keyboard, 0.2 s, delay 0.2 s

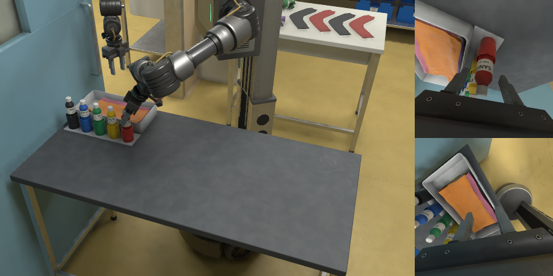R -381 940 1724, 0 100 0, 62 0 79, 46. L -316 1020 1475, -49 87 9, -17 0 -98, 66. Base. Camera 1142, 1 61 80, 100 -1 0

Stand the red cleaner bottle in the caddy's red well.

L> d11 r19 s3
